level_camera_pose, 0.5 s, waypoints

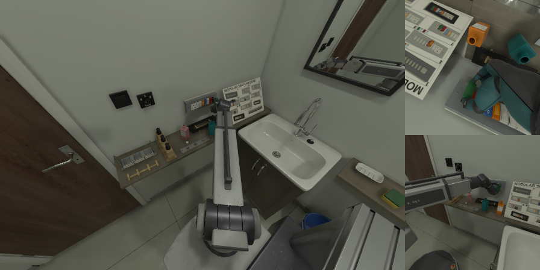R 98 562 878, -20 -1 98, 2 100 1, 20, tips 15 18 122, 15 72 123, 7 32 69, -8 29 65, -17 31 56. Base. Camera 770, 0 72 69, 100 0 0
R525640469480499598502600501020t500500500i500500500m500500500r500500500l500500500 B500500500

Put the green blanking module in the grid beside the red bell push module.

R524640470480499598502600501005t503520495i502480496m500500501r500500499l501499501
